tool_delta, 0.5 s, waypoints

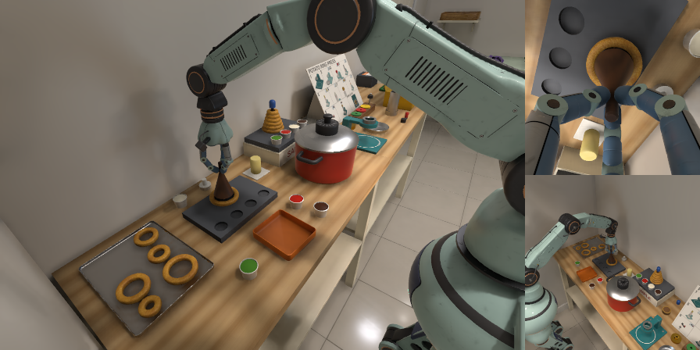R -143 410 666, -1 100 -1, -72 0 69, 7, tips 0 -11 146, 10 5 146, -11 6 146. Base. Camera 545, -3 55 83, 100 5 0

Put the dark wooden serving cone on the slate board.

R500500516500500500493t500508496i492495495m508494495 B500500500
